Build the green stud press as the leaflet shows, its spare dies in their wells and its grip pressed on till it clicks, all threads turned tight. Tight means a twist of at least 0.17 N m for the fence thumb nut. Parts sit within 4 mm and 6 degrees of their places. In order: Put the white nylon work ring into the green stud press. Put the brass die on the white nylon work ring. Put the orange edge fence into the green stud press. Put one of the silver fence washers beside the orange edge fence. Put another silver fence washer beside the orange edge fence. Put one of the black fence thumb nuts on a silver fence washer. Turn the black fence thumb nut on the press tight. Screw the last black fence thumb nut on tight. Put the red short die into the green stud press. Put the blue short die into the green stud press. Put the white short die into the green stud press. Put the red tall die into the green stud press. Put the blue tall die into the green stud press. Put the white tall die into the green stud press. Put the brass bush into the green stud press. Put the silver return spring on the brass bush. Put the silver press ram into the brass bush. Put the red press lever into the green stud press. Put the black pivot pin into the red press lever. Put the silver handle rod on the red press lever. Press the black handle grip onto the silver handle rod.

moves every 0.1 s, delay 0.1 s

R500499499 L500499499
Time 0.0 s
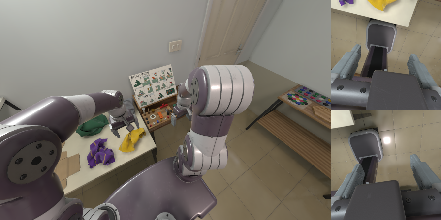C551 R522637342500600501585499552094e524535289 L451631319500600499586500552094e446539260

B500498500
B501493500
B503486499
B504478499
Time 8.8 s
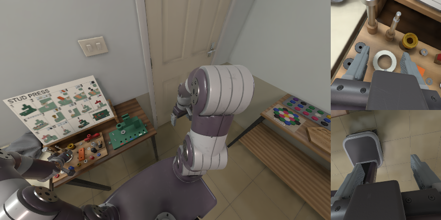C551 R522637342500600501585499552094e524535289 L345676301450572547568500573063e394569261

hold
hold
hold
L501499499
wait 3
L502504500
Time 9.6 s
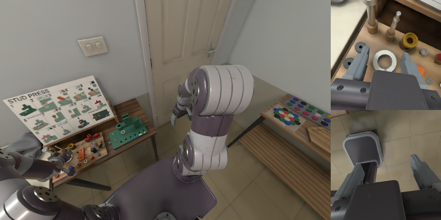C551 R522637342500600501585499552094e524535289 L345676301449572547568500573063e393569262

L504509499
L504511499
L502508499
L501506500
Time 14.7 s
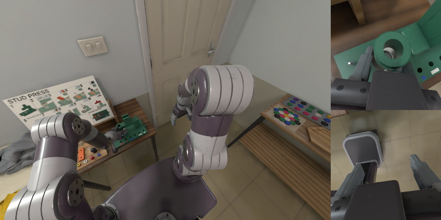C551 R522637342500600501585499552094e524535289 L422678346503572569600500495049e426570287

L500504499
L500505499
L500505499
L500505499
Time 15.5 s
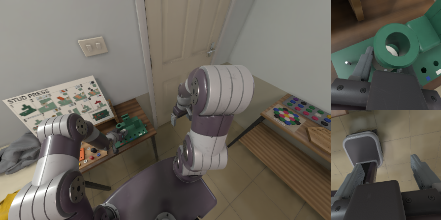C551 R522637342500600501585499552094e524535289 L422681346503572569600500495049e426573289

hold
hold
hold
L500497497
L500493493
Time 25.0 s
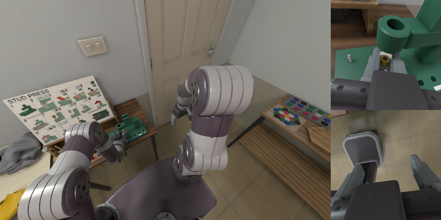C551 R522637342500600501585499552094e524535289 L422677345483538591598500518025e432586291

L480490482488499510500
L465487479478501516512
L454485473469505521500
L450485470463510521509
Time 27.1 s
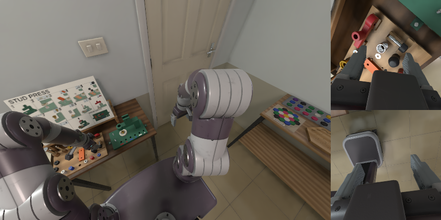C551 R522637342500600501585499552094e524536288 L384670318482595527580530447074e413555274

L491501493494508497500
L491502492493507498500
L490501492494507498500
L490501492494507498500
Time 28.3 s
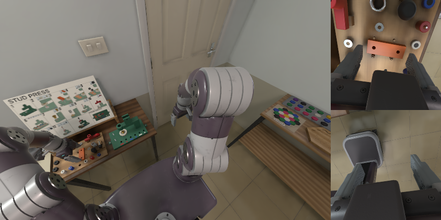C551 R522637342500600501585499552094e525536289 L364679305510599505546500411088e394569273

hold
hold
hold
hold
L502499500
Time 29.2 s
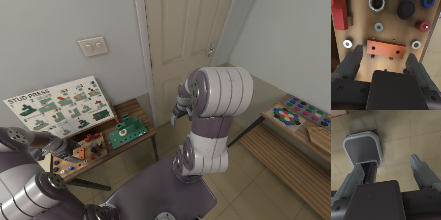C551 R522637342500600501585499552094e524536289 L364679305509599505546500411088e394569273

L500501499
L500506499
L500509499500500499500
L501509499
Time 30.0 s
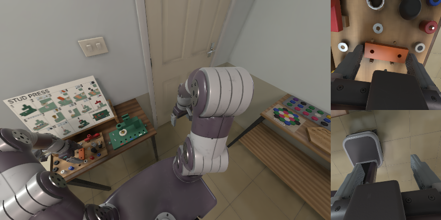C551 R522637342500600501585499552094e524536289 L364684305510599505546499411088e392573274

hold
L501499499500500500482
hold
hold
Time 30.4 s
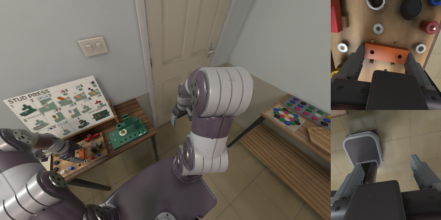C551 R522637342500600501585499552094e524536289 L364684305510599505546499411080e392573274

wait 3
L500495499
L501490500
L507480504
L515472509
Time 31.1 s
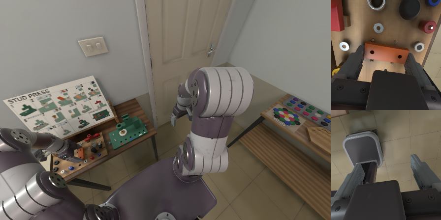C551 R522637342500600501585499552094e525536289 L365680306510599505546499411080e394570274

L527469517500499500500
L538472524500498500500
L545477528500498500500
L547483530500498500500
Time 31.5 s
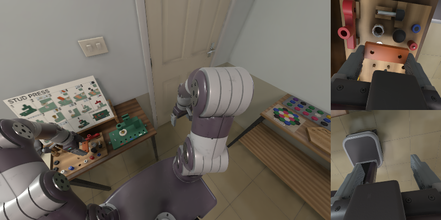C551 R522637342500600501585499552094e524536289 L379669315509599504548500412080e405561276

L547493530500497499500
L548503530500497499500
L546511530501498499500
L543516528501498499500
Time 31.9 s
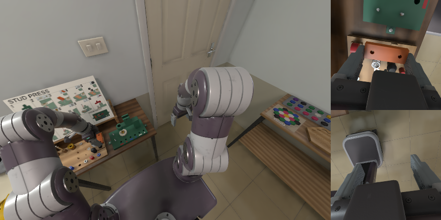C551 R522637342500600501585499552094e524536289 L398669328509600504551499414080e415561283

L533519520
L521519513
L510512505
L503504501
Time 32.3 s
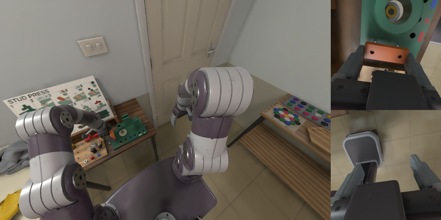C551 R522637342500600501585499552094e524536289 L408676334509599505552499415080e419566289

L500500499500499500500
hold
hold
hold
L501501499
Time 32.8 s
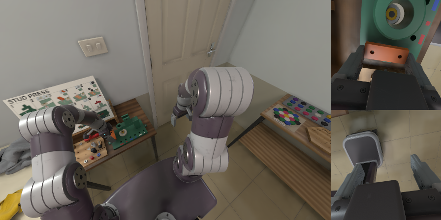C551 R522637342500600501585499552094e524536289 L408677334509599505553499415080e419566290

L501503499
L500504499
L500503499
L500503499
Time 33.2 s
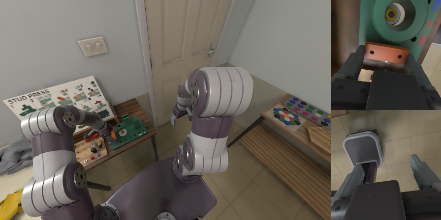C551 R522637342500600501585499552094e524536289 L408678334509599504553499415080e419567290

L500504499
L500504499
L500504499
L500504499
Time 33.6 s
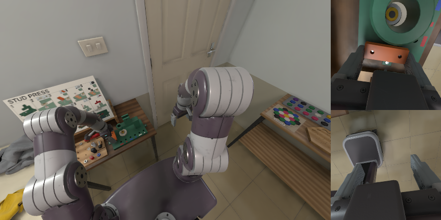C551 R522637342500600501585499552094e524536289 L408680334509599505553499415080e419569291

L500504499
L500503499
L500503499
L500504499
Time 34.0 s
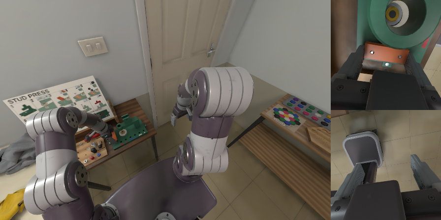C551 R522637342500600501585499552094e524536289 L408682334509599505553499415080e419570292

L500504499500499501500
hold
L501500499500500500500
hold
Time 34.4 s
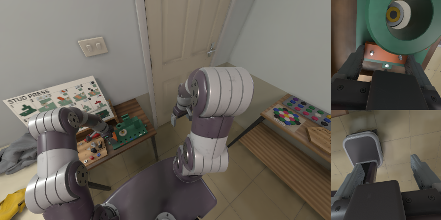C551 R522637342500600501585499552094e524536289 L408684334509600505553499415080e419571292

hold
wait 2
L500500499500500500510
L500500499500500500506
hold
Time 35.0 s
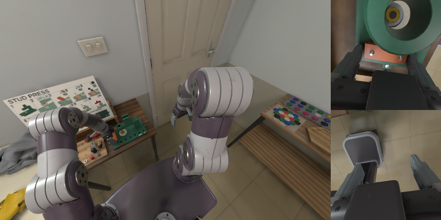C551 R522637342500600501585499552094e524536289 L408684334509600505553499415086e419571292

hold
L500495499
L500489499
L496480497500500500495
L490472494500499501500
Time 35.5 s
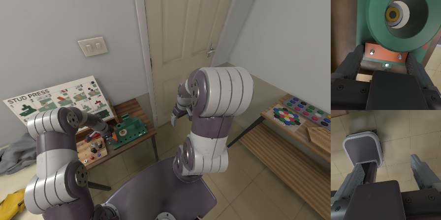C551 R522637342500600501585499552094e524536289 L408682334509600505553499415086e419570292

L479470488499497501483
L465472482498495502500
L454481476497494503482
L449493473497494504500
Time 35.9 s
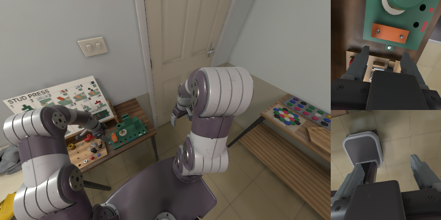C551 R522637342500600501585500552094e524536289 L397669328506600504557499418050e414561283

L450507473497494503485
L454519474498494503500
L463525479498495503495
L475526485498496503500
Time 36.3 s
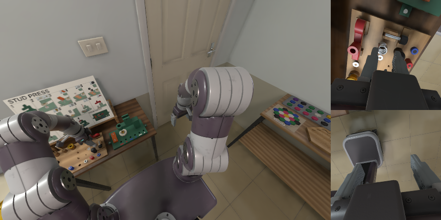C551 R522637342500600501585499552094e524536289 L377674318503600501564499423025e404566280

L486520491
L494510496
hold
hold
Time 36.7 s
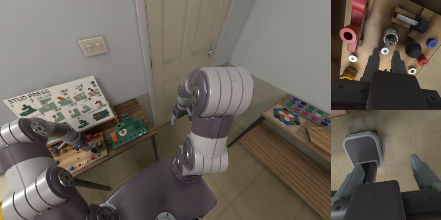C551 R522637342500600501585499552094e524536289 L372680315501600499566499425026e401570281

hold
L500503499
L500507499
L500509499
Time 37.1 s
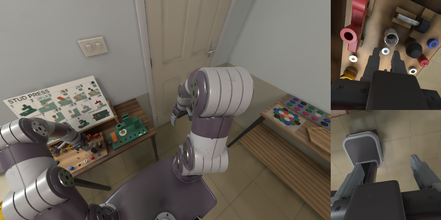C551 R522637342500600501585499552094e524536289 L372681315501600499566499425026e401571281

L500508499
L500505500
L500503500
hold
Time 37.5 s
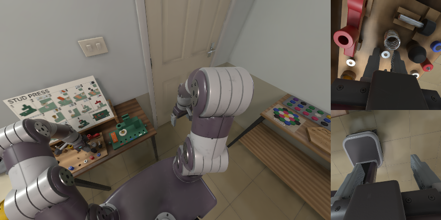C551 R522637342500600501585499552094e524536289 L372684315501600499566499425026e400573282

hold
L501500499500500500497
hold
L501500499500500500497
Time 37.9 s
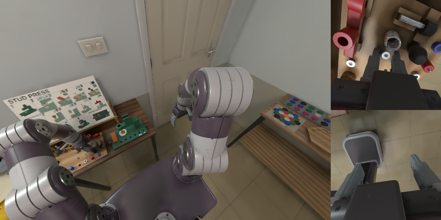C551 R522637342500600501585499552094e524536289 L372685315501600499566499425023e400573282

hold
L501500499500500500497
hold
L501500499500500500497
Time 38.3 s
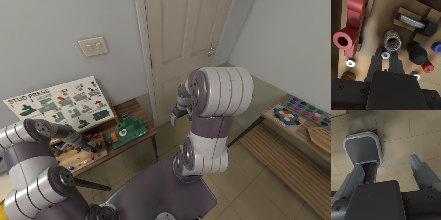C551 R522637342500600501585499552094e524536289 L372685315500600500566499425016e400573282

hold
L500500499500500500497
hold
L500500499500500500497
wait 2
L500494499
L501486499500499500500
L503475502500495500500
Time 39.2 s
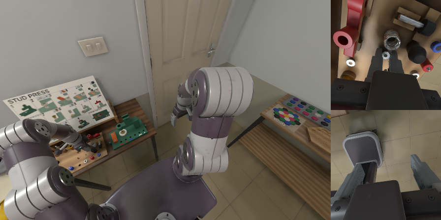C551 R522637342500600501585499552094e524536289 L372683315501600500567499425016e401571281

L508468505500488500500
L516474511500475500500
L524485517500462500500
L528495520500455500500
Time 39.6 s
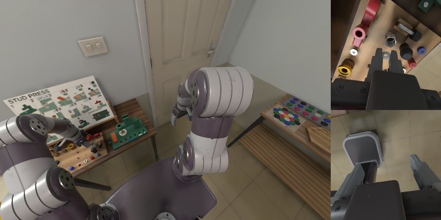C551 R522637342500600501585499552094e524536289 L378673320500600500588500452016e406565281

L528499521500453500500
L528501520500452500500
L529501520501452500500
L529502519501453500500
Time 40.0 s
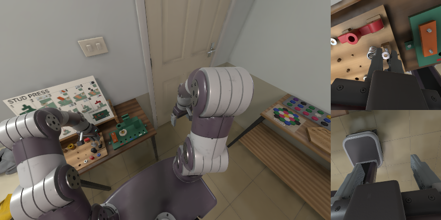C551 R522637342500600501585499552094e524536289 L389673328499600499598501518016e413566286

L528502519501453499500
L528502520501453499500
L527502520501454500500
L523506516500462500500
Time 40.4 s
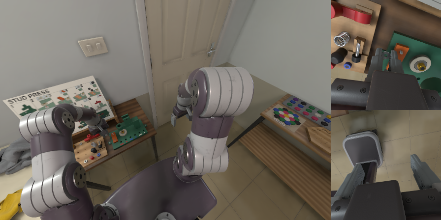C551 R522637342500600501585499552094e524536289 L401674337499600499566501575016e420568291

L517510511500472499500
L509508505501485499500
L503503501501494500500
hold
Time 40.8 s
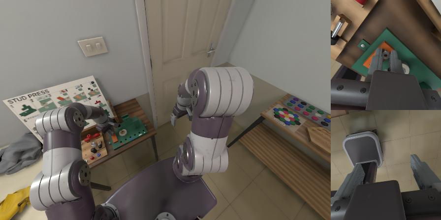C551 R522637342500600501585499552094e524536289 L406678340500600499543501590016e422571294

hold
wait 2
L499499499
L499499498
hold
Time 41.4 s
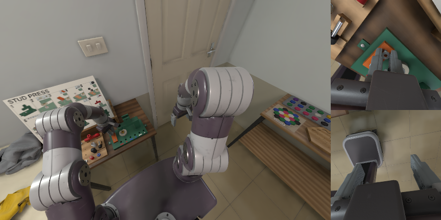C551 R522637342500600501585499552094e524536289 L405677340500600499543501590016e422571294

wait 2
L500500499500501500500
L500502499
L500504499501501500500
L500504499
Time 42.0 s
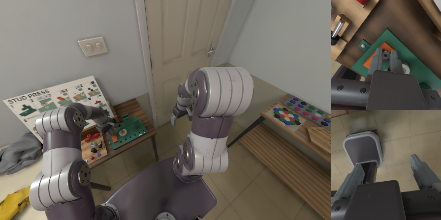C551 R522637342500600501585499552094e524536289 L405678340500600499544501590016e422572294

L500503499
L501503499
L501504499
L500505499
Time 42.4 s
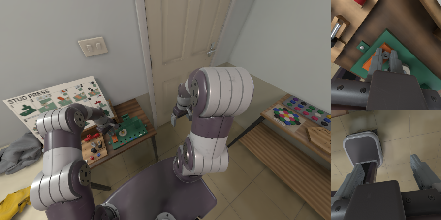C551 R522637342500600501585499552094e524536289 L405680340500600500545500590016e421573294

L500504499
hold
hold
L500499499
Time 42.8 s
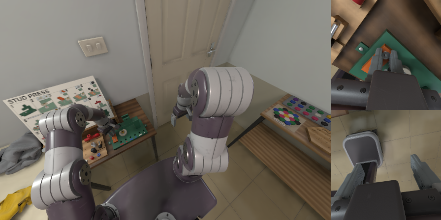C551 R522637342500600501585499552094e524536289 L405681340500600500545500590016e421573295

hold
L500499499500500500506
hold
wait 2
L500496499
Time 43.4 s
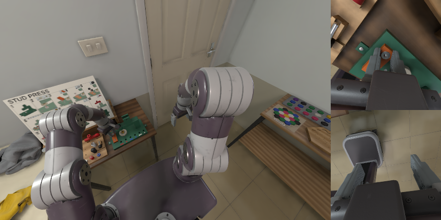C551 R522637342500600501585499552094e524536289 L406681340500600500545500590022e421573295

L500490499
L493485496500502500500
L480482491500506500500
L467479487500511500500
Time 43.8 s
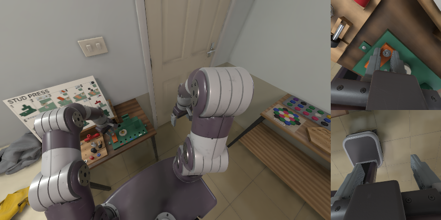C551 R522637342500600501585500552094e524536289 L402676338500600500548500588022e420570292

L459476484500514500500
L453476482500515500503
L450481480499516500500
L448490479499517500500
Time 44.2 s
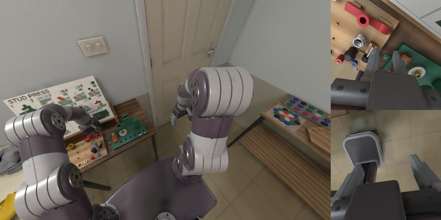C551 R522637342500600501585500552094e524536289 L383667332501600500565500576025e411566285

L448501479500517501500
L449510480500516501500
L452517481499515501500
L463522485499512501500
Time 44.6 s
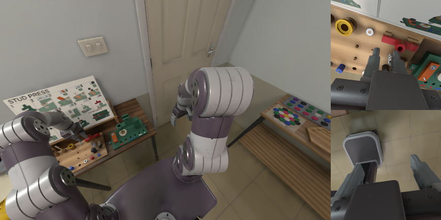C551 R522637342500600501585499552094e524536289 L363670324501600500581500558025e399572282

L479526491500507501500
L491522496500503501500
hold
L500502499
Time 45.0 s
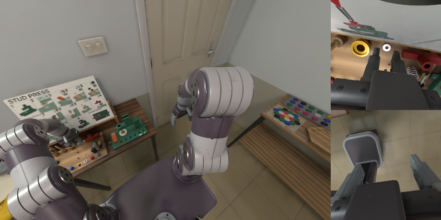C551 R522637342500600501585499552094e524536289 L357679321500600499585500553025e395579282

hold
hold
L501503500
L501507500
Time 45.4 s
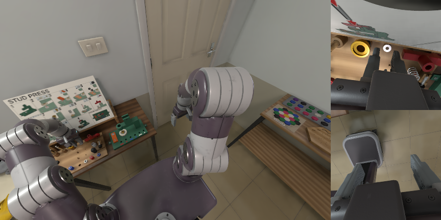C551 R522637342500600501585499552094e524536289 L357679321500600499585500553025e394579282

L501508499
L501507499
L501505499
L501504500
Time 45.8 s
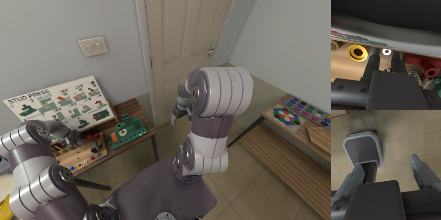C551 R522637342500600501585499552094e524536289 L357683321500600499585500553025e394581283

hold
hold
L500499499501501500497
hold
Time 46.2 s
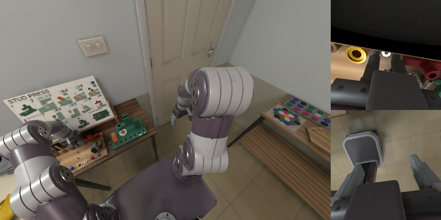C551 R522637342500600501585499552094e524536289 L357683321500600500585500552023e394581283

L500499499500500500497
hold
L501499500500500500497
hold
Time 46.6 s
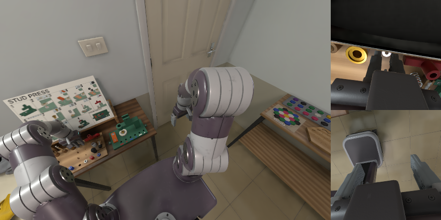C551 R522637342500600501585499552094e524536289 L357683321500600500585500552018e394581283

L501499499500500500497
hold
L500499499500500500497
L500499499500500500497
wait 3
L501499500500500500497
hold
hold
L501499499
hold
hold
L501493499
